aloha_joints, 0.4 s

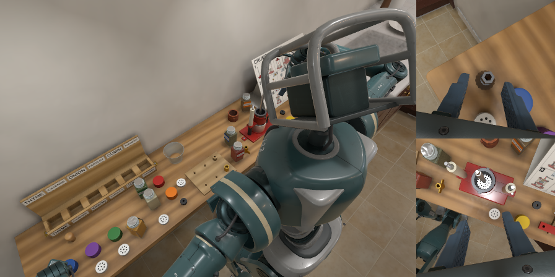R joints 89 91 -70 128 -79 90 7, 345 -344 275, 22 14 -97, 53 -85 0, 45. L joints 102 101 -124 84 -116 39 44, 348 722 80, 39 41 -82, 71 -70 -1, 45. Torso joints 413. Base. Camera -89 395 905, 52 -39 -76, -64 -77 -4
[1.775, 1.769, -2.169, 1.458, -2.017, 0.679, 0.774, 0.41, 1.550, 1.587, -1.213, 2.240, -1.384, 1.575, 0.118, 0.41, 0.413, 0.000, 0.000, 0.000]

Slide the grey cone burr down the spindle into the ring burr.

[1.725, 1.748, -2.179, 1.372, -1.759, 0.543, 0.399, 0.41, 1.552, 1.586, -1.212, 2.239, -1.382, 1.578, 0.118, 0.41, 0.412, 0.000, 0.000, 0.000]
